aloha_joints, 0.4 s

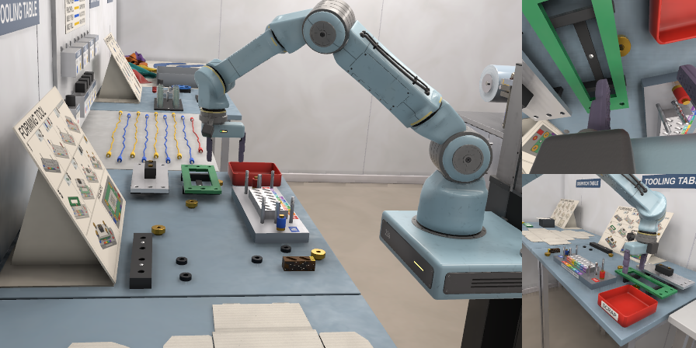R joints 11 46 -26 83 5 66 29, 589 -261 83, -1 1 -100, -100 1 1, 68. Torso joints 510. Base. Camera 748 1255 480, -18 -94 -27, -98 17 7
[0.188, 0.810, -0.462, 1.446, 0.083, 1.161, 0.513, 0.95, 0.510, 0.000, 0.000, 0.000]

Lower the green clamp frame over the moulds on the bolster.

[0.197, 0.829, -0.456, 1.450, 0.109, 1.120, 0.517, 0.96, 0.510, 0.000, 0.000, 0.000]
